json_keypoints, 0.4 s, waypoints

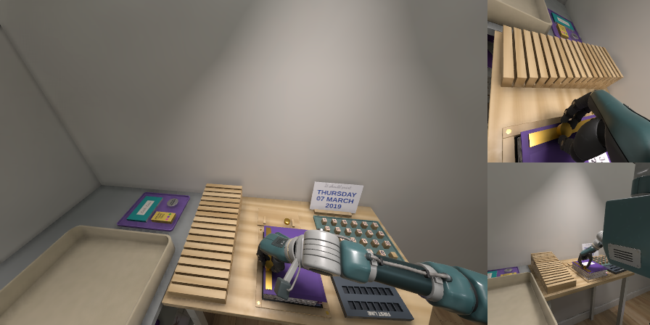R 389 -81 73, 0 0 -100, 74 68 0, 16, tips 14 31 123, 24 62 125, 5 62 124, -10 41 57, -22 41 51. Base. Camera 141 -4 607, 84 0 -55, 0 -100 0
{"arm": {"points": [388.7, -80.6, 192.7, 375.4, -93.2, 72.7, 402.1, -68.8, 72.6], "thumb": [14.3, 30.8, 123.4], "index": [24.1, 62.1, 125.1], "middle": [5.0, 61.9, 124.2], "ring": [-9.7, 41.4, 56.5], "little": [-21.8, 40.8, 51.1]}, "base": [0.0, 0.0, 0.000]}

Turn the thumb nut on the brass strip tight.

{"arm": {"points": [388.8, -80.4, 193.6, 380.9, -85.7, 73.5, 398.2, -75.6, 73.6], "thumb": [18.0, 48.6, 117.5], "index": [22.2, 50.1, 120.7], "middle": [5.0, 53.8, 121.2], "ring": [-10.3, 42.3, 56.1], "little": [-21.6, 41.2, 51.1]}, "base": [0.4, 0.5, -0.001]}
